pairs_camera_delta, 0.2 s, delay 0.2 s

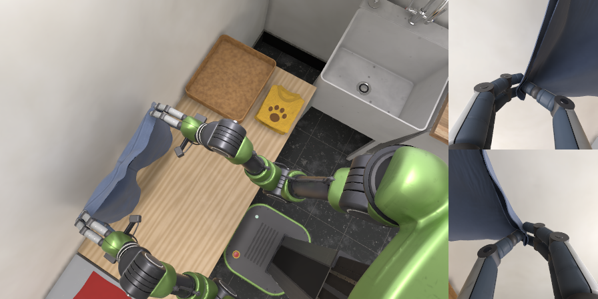R -184 -102 800, -88 -43 19, -8 -27 -96, 0, tips 0 -5 146, 12 7 148, -12 6 147. L -354 175 734, -83 -51 22, 8 28 96, 0, tips 0 5 141, 12 -7 144, -12 -6 144. Base. Camera 1373, 0 -24 -97

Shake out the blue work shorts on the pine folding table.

R: position x=-4 y=+0 z=+2 thumb thumb_x=+0 thumb_y=+32 thumb_z=-22 index index_x=+0 index_y=-26 index_z=-15 middle middle_x=+0 middle_y=-23 middle_z=-14 | L: position x=-3 y=-1 z=+1 thumb thumb_x=+0 thumb_y=-19 thumb_z=-11 index index_x=+0 index_y=+17 index_z=-9 middle middle_x=+0 middle_y=+15 middle_z=-8 | base forward=+0 left=+0 turn_left=+0.0
